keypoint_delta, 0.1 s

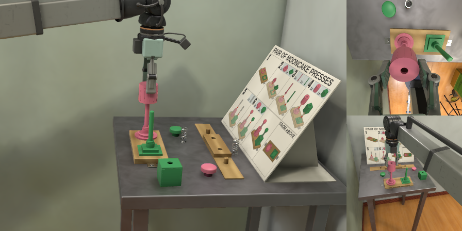R -44 346 1210, 0 100 0, 23 0 -97, 50. Camera 512, 2 33 94, 100 -7 0

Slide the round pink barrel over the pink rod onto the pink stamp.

R500534500502500491498500510
